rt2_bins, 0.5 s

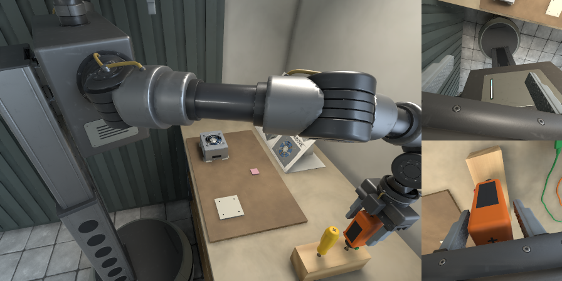R 490 -633 179, -16 6 -99, -35 -93 0, 64. L 270 58 593, 0 0 -100, -35 -94 0, 110. Base. Camera 1 -700 703, 42 66 -62, 85 -53 1

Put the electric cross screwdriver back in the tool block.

0 115 140 186 128 128 128 107 128 128 128 128 128 128 0 128 128 128
